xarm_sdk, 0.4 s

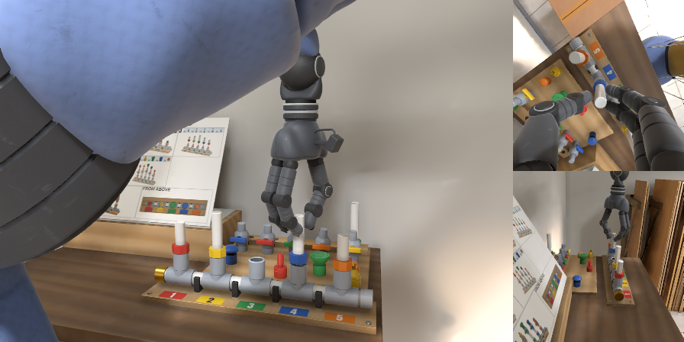R 593 -184 984, 1 0 -100, -93 37 -1, 21, tips 0 -23 176, 15 21 178, -15 21 178. Camera -35 -471 1168, 85 51 -14, 51 -86 -1
arm.set_servo_cartesian([592.7, -183.9, 984.2, -179.6, 0.4, -111.6])
arm.set_gripper_position(119)
arm.move_thumb(0.0, -22.7, 176.4)
arm.move_index(15.2, 20.9, 177.7)
arm.move_middle(-15.2, 21.3, 178.0)

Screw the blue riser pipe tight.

arm.set_servo_cartesian([592.7, -181.6, 983.4, -179.8, 0.2, -67.0])
arm.set_gripper_position(122)
arm.move_thumb(0.0, -22.5, 176.0)
arm.move_index(15.2, 20.7, 177.3)
arm.move_middle(-15.2, 20.8, 177.6)
